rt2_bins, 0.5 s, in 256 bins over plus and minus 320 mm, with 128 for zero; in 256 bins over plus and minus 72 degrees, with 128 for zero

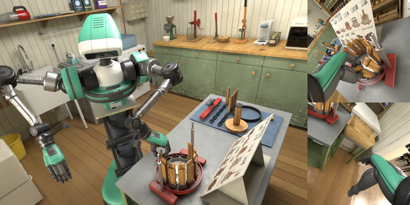R 367 -346 136, 0 -1 -100, 96 26 0, 96, tips 15 -12 123, 21 105 125, 4 106 125, -12 107 122, -28 104 102. L 529 84 153, 0 0 -100, -37 -93 0, 9, tips 15 -34 124, 24 -58 125, 7 -58 126, -10 -42 56, -22 -42 51. Base. Camera 1110 -140 808, -81 30 -50, 41 91 -10

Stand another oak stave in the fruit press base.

0 128 128 128 128 128 128 0 128 128 128 128 128 128 128 128 128 128 128 128 128 128 128 128 128 125 128 128 128 225 128 134 130 129 125 129 128 125 129 128 128 128 128 128 128 128 128 128
